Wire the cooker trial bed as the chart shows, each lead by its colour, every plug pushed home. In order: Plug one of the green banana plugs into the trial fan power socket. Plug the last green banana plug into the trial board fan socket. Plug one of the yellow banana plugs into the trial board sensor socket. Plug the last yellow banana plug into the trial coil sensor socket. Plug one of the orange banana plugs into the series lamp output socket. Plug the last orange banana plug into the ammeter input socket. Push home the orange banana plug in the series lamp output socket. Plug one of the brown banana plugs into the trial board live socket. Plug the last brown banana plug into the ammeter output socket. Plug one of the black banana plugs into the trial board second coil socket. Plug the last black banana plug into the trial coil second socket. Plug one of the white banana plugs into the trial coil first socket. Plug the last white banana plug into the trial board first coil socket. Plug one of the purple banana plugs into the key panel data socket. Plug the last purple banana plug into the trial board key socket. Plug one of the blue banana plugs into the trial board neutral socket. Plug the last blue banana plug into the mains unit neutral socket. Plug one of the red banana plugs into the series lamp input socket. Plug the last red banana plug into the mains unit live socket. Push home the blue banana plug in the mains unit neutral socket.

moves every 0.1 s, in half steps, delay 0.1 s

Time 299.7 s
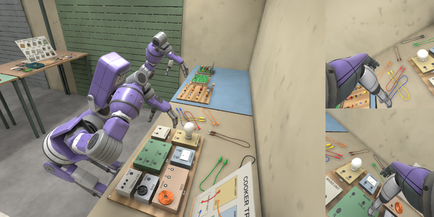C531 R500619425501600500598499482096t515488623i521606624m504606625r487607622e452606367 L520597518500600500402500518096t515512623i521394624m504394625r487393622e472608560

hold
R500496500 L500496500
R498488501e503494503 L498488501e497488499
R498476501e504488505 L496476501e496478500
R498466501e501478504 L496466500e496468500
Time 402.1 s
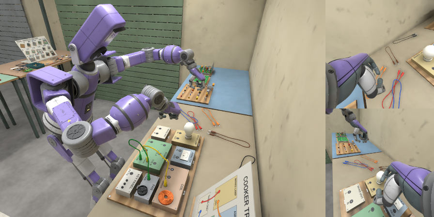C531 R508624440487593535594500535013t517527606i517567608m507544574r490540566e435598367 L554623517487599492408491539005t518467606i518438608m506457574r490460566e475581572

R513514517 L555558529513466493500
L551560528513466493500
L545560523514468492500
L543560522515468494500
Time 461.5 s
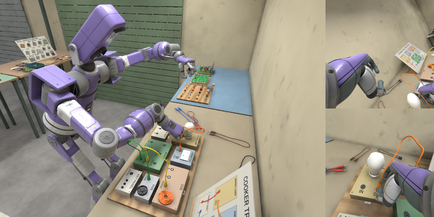C531 R522661451519593532586500450003t515533606i518558610m506545563r490543556e445619387 L531587481517587454450549572013t518473606i517433608m507457574r490460566e470581577

R483470475t501490501i499511498m500499506r500499505e490480472 L446488508516508531500
R472468474t501494500i499508498r500498506 L448490508516510531500
R463468479t501499500i500504499m500500506r500498506 L448490508518510528500e508480490
R450464482500498500500i500500499m500500506r500499505 L449490509518508528500e508478490
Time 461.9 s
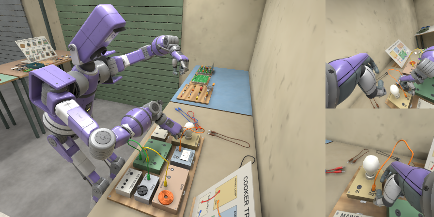C531 R517655447519593532586500449016t517525607i517568608m506544568r490541561e442616381 L519585483495593465447527580013t518473606i517433608m507457574r490460566e471577575

R442456482500492500500 L451490509516508529500
R444452478500480500500r500500502 L458492505512508524500
R451448470500470500500m500500501 L464494505511506520500
R455440462500466500500r500500501 L472496503510504516500
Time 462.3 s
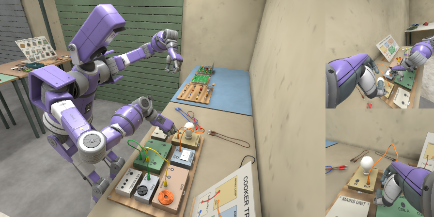C531 R505646442516593534591499458014t517527607i517567608m506544573r490540565e434611370 L508584485475594476449508585013t518473606i517433608m507457574r490460566e473574573

R455434456501464502500 L478496504507504513500
R456428450501464502500e437440440 L488496501504504507500
R455422446500464500500
R455418441500468500500
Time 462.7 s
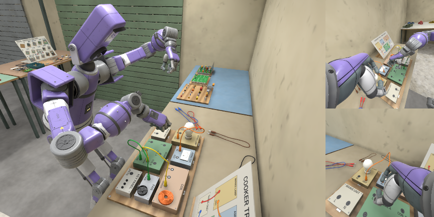C531 R496633434508593537598500480013t517527607i517567608m506544574r490540566e424602360 L504583486468593481450500587013t518473606i517433608m507457574r490460566e474573572

R457420441501470502500
R459418440501472502500
R461418440502474499500
R463418437500474500500
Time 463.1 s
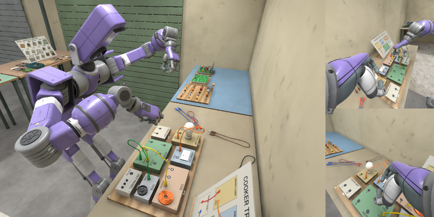C531 R485614420498593537600500505014t517527607i517567608m506544574r490540566e406591351 L504583486468593481451500587013t518473606i517433608m507457574r490460566e474573572

R465418437500476500500
R468422440501478502500
R468422440501478502500
R472430448500482500500e485474498
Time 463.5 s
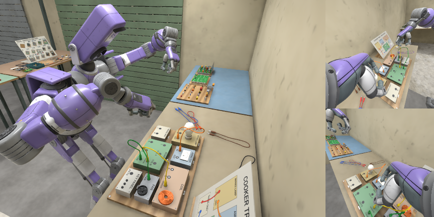C531 R477596407492593536597500522014t517527607i517567608m506544574r490540566e399585350 L504583486468593481451500587013t518473606i517433608m507457574r490460566e474573572

R476442455500484500500
R480454464501488502500
R487468474501492502500
R494482485
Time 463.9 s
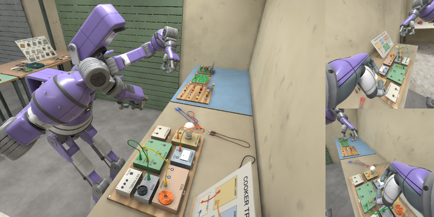C531 R472585398488593536595500532014t517527607i517567608m506544574r490540566e397582349 L504583486468593481451500587013t518473606i517433608m507457574r490460566e474573572

hold
R500500500
hold
B500500499
B503498492
